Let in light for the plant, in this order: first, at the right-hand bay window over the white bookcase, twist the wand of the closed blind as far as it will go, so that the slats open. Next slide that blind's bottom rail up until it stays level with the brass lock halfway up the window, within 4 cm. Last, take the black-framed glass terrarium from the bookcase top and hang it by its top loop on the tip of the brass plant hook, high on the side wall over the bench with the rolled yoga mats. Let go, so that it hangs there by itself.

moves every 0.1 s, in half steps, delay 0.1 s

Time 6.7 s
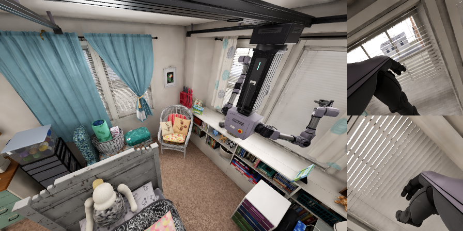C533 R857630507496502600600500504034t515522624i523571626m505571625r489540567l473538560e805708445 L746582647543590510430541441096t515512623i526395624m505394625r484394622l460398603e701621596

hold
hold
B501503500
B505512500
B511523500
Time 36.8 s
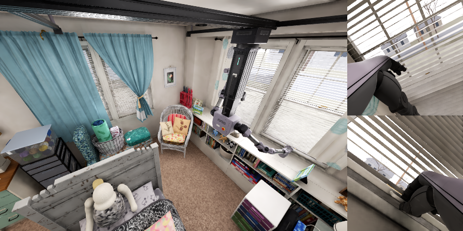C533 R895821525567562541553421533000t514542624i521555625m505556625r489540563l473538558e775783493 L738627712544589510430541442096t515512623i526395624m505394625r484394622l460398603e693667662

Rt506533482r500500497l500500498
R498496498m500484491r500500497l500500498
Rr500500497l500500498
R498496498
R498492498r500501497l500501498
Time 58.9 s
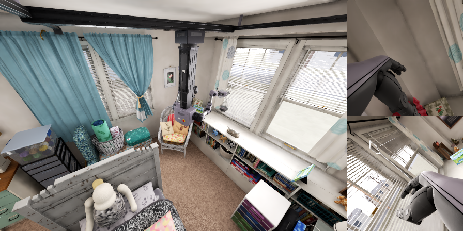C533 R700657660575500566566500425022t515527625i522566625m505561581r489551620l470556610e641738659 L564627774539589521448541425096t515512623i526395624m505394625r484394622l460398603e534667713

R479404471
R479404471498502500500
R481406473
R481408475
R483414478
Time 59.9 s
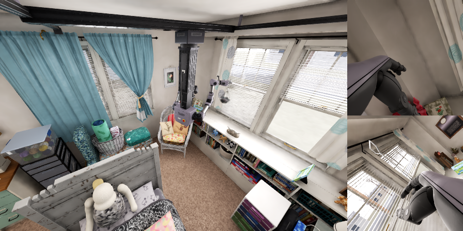C533 R691616648577500564564501423022t515527625i522566625m505561581r489551620l470556610e638697651 L564627774539589521448541425096t515512623i526395624m505394625r484394622l460398603e534667713

R497474494r500503500
hold
R500498500i501509501
hold
Rr500505502
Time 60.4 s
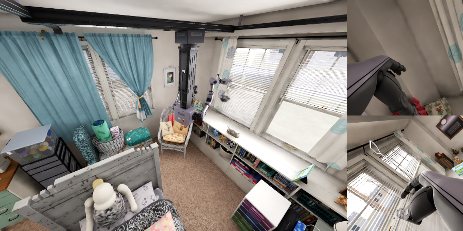C533 R691613647577499564564501423022t515527625i522566625m505561581r489550619l470556610e637694650 L564627774539589521448541425096t515512623i526395624m505394625r484394622l460398603e534667713

hold
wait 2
R500494500 L500494500e500494500
R500484500e498484500 L500486500e500486500
R500472500r500503501e498472500 L500474500e500476500
R500464500e500462500 L500464500e500466500
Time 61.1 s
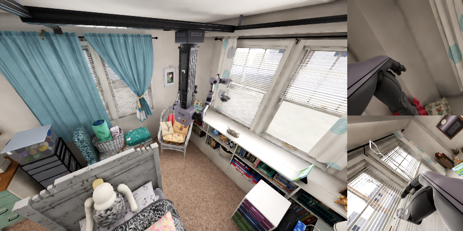C533 R691611647577499564564501423022t515527625i522566625m505561581r489551620l470556610e637691649 L564625774539589521448541425096t515512623i526395624m505394625r484394622l460398603e534664713

R500454500e498454500 L500454500e497454496
R500446500e497446496 L500446500e488440484
R500446500e497446496 L500448500e484438480
R500452500e498452498 L500454500e491448489
R500458500e500458500 L500460500e504462502
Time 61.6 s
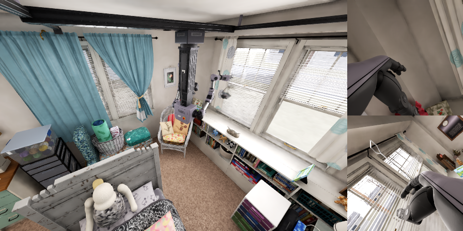C533 R690598647577499564564501423022t515527625i522566625m505561581r489551620l470556610e637678649 L564613774539590521448541425096t515512623i526395624m505394625r484394622l460398603e531650710

R502458500e500458500 L502460502e503462504
R500456500e500456500 L502458502e500458500
R500458500e500456500 L500458500e502460502
R500458500e500456500 L500458500e502458500
R500454500e498454500 L500456500e497454496
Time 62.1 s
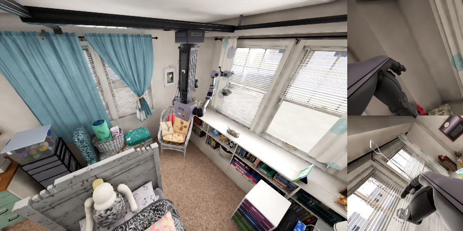C533 R691587647577500564564501423022t515527625i522566625m505561581r489551620l470556610e637667649 L564601774539589521448541425096t515512623i526395624m505394625r484394622l460398603e532639710

R500454500e498454500 L500456500e500456500
R500458500e500458500 L500458500e502460502
R500456500e500456500 L500456500e500458500
R500454500i501509501e498454500 L500456500e500456500
R500456500e500456500 L500458500e502460502
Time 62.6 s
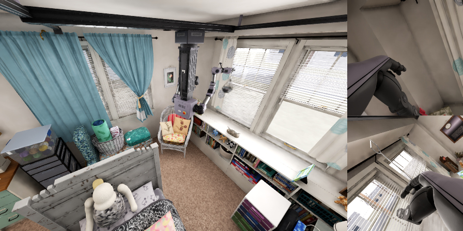C533 R691576647577499564564501423022t515527625i522566625m505561581r489551620l470556610e637656649 L564590774539589521448541425096t515512623i526395624m505394625r484394622l460398603e532627710

R500458500e500458500 L500460500e503462504
R500460500i501507500e500458500 L500460500e502460502
R500456500e498456500 L500458500e498456498
R500456500i501508500e500456500 L500458500e500458500
R500458500i501509501e500458500 L502460500e503462504
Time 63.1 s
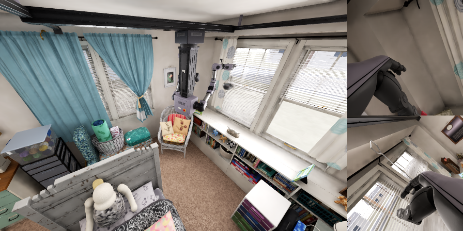C533 R691565647577499564564501423022t515527625i522566625m505561581r489551620l470556610e637645649 L564579774539589521448541425096t515512623i526395624m505394625r484394622l460398603e532616710

R500464500i501510501e502462502 L502464500e510470513
R500472500e503470504 L500472500e517482522
R500484500i501508501e502482502 L500484500e512492518
L500494500
hold
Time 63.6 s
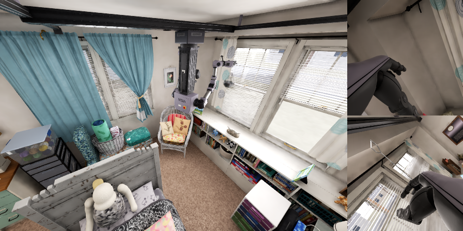C533 R691558647577499564564501423023t515527625i522567625m505561581r489551620l470556610e637639650 L564572774539589521448541425096t515512623i526395624m505394625r484394622l460398603e535612714

R500496500i501507500
hold
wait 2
Ri501509501
B500501504
B499504509
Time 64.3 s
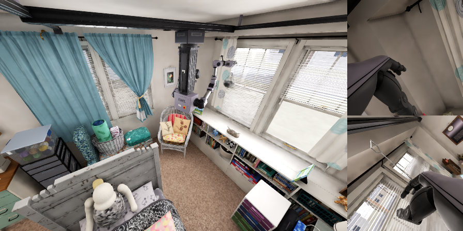C533 R690558647577499564564501423022t515527625i522566625m505561581r489551620l470556610e637639650 L564572774539589521448541425096t515512623i526395624m505394625r484394622l460398603e534612713

B497506514
Ri501508500 B496509519
B496511525
B495513531
Rr500503500 B494515536
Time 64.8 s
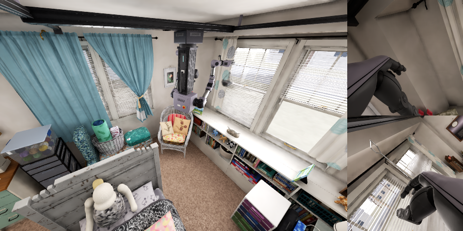C533 R684558658572499569569500428022t515527625i522566625m505561581r489551620l470556610e629639659 L549572777538589524453541422096t515512623i526395624m505394625r484394622l460398603e522612714

B492518539
B492520544
B491522550
B490523554
Rr500504502 B489525558
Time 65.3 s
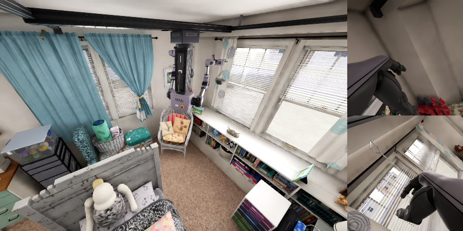C533 R666558684560499580580500440022t515527625i522566625m505561581r489550619l470556610e610639677 L513572779534589530466541415096t515512623i526395624m505394625r484394622l460398603e495612713

B488527562
L500500500 B488528565
B487529568
Ri501509501 B486531572
B485533576
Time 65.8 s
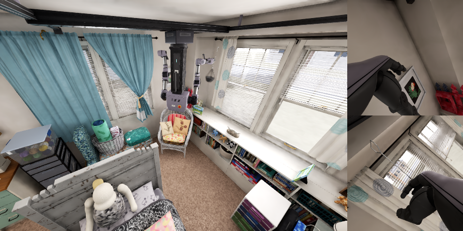C533 R631558715540499592592500460022t515527625i522566625m505561581r489551620l470556610e578639696 L461572772526589537487541410096t515512623i526395624m505394625r484394622l460398603e458612703

Ri501509501 B484533578
B484534580
Rm500495495 B484535582
Ri501507500 B483536585
B482537587
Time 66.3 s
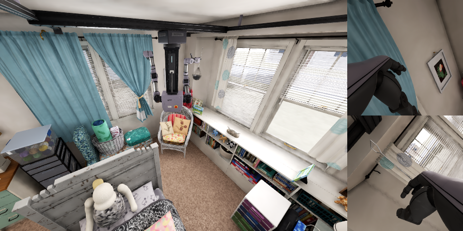C533 R580558742512499599599500488023t515527625i522567625m505562580r489551620l470556610e535639707 L401572746514589543514541410096t515512623i526395624m505394625r484394622l460398603e417612679

Rm500495496 B482538588
Ri501509501 B482539590
Rr500503500 B483538589
B482538590
Ri501508500 B482538588
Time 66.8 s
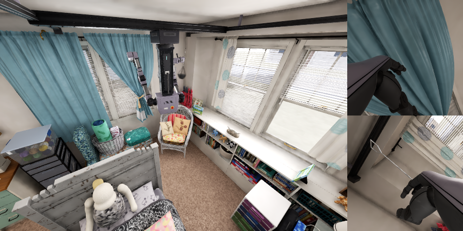C533 R517558752479499598598500521023t515527625i522567625m505562580r489550619l470556610e485639705 L346572699499589545542541419096t515512623i526395624m505394625r484394622l460398603e383612640

Ri501507500r500504502 B482538589
B482538590
Ri501509501 B483537588
B483537586
B483536583
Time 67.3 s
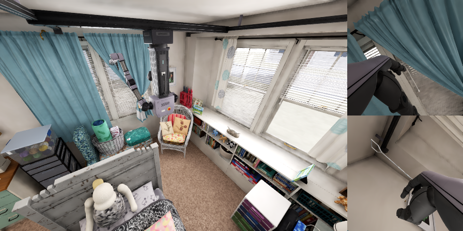C533 R455558742449499586586501551023t515527625i522567625m505562580r489550620l470556610e439639687 L309572637485589542566541437096t515512623i526395624m505394625r484394622l460398603e363612593

Ri501507500 B483535582
B484534581
Rr500503500 B485533577
Ri501509501 B486532573
B486531572
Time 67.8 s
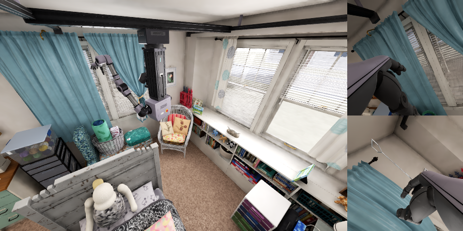C533 R404558716426499568568500574023t515527625i522566625m505562580r489550619l470556610e405639659 L295572573474589536581541459096t515512623i526395624m505394625r484394622l460398603e359612547

B487529568
R500498500500500498500i501507501 B488527564
Ri501507500r500505502 B489526561
B489525558
B490523552
